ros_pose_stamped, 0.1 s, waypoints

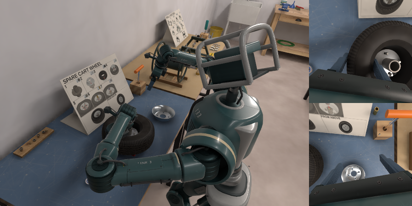R 455 -325 184, 32 -8 -94, 18 -97 14, 110. L 462 74 79, 36 -13 -92, -38 -93 -2, 71. Base. Camera 44 780 844, 27 -78 -56, -92 -39 10
right_pose: {position: {x: 0.4554, y: -0.3247, z: 0.1840}, orientation: {x: 0.981, y: 0.101, z: 0.157, w: 0.055}}
right_gripper: {position: 0.1100}
left_pose: {position: {x: 0.4616, y: 0.0741, z: 0.0793}, orientation: {x: 0.962, y: -0.190, z: 0.192, w: 0.028}}
left_gripper: {position: 0.0707}
base: {forward: 0.0000, left: 0.0000, turn_left: 0.000}

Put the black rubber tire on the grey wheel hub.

right_pose: {position: {x: 0.4550, y: -0.3240, z: 0.1853}, orientation: {x: 0.981, y: 0.101, z: 0.158, w: 0.055}}
left_pose: {position: {x: 0.4615, y: 0.0746, z: 0.0770}, orientation: {x: 0.963, y: -0.189, z: 0.190, w: 0.039}}
left_gripper: {position: 0.0608}
base: {forward: -0.0009, left: 0.0002, turn_left: 0.001}
